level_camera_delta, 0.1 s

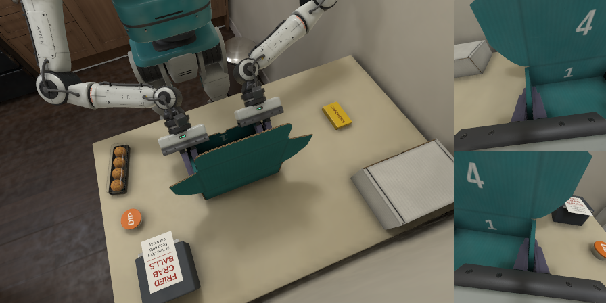R -110 645 209, 29 59 -75, -94 0 -35, 10. L 100 645 292, 29 59 -76, -93 0 -36, 10. Camera 1471, -5 90 44, 100 5 0

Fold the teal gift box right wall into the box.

R483505500498499500499 L483504499498499499499
